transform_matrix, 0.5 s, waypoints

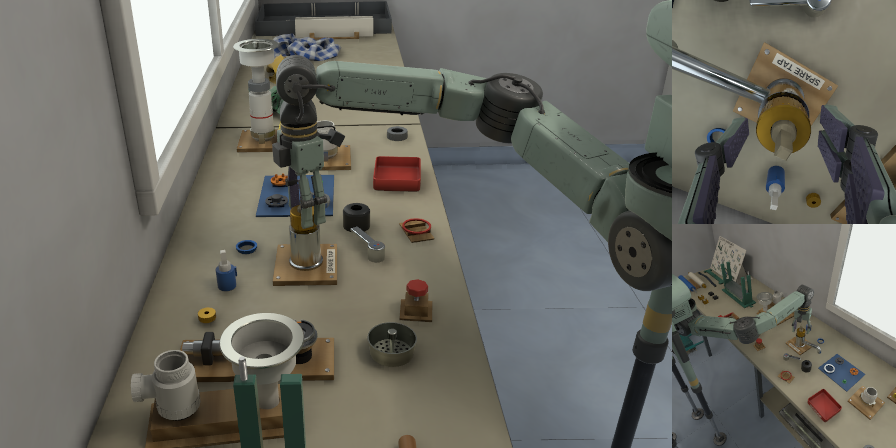R 689 -389 129, 0 0 -100, -37 93 0, 68. Base. Camera 753 729 738, -10 -86 -50, -99 12 -2
matrix: -0.930 -0.368 -0.004 0.689 -0.368 0.930 -0.002 -0.389 0.005 -0.001 -1.000 0.129; gripper: 0.068
base: 0.000 0.000 0.000

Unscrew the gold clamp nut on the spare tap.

matrix: -0.930 -0.368 -0.002 0.689 -0.368 0.930 -0.003 -0.389 0.003 -0.002 -1.000 0.118; gripper: 0.041
